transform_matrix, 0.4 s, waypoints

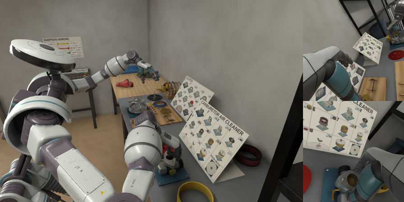R 611 -267 105, 2 3 -100, 85 -53 0, 37, tips 21 19 153, 21 96 155, 8 56 78. L 733 378 298, 19 -30 -94, -49 79 -35, 119, tips 21 14 152, 30 -130 154, 6 -130 154. Base. Camera 276 -925 774, 31 85 -43, 94 -35 -1
right matrix: 0.528 0.849 0.020 0.611 0.848 -0.528 0.031 -0.267 0.037 0.001 -0.999 0.105; gripper: 0.037; thumb: 0.021 0.019 0.153; index: 0.021 0.096 0.155; middle: 0.008 0.056 0.078
left matrix: -0.850 -0.494 0.185 0.733 -0.527 0.794 -0.302 0.378 0.002 -0.354 -0.935 0.298; gripper: 0.119; thumb: 0.021 0.014 0.152; index: 0.030 -0.130 0.154; middle: 0.006 -0.130 0.154
base: 0.000 0.000 0.000

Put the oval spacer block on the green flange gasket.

right matrix: 0.528 0.849 0.020 0.611 0.848 -0.528 0.031 -0.267 0.037 0.001 -0.999 0.103; gripper: 0.040; thumb: 0.021 0.016 0.153; index: 0.021 0.099 0.155
left matrix: -0.850 -0.494 0.185 0.733 -0.527 0.794 -0.302 0.378 0.002 -0.354 -0.935 0.297
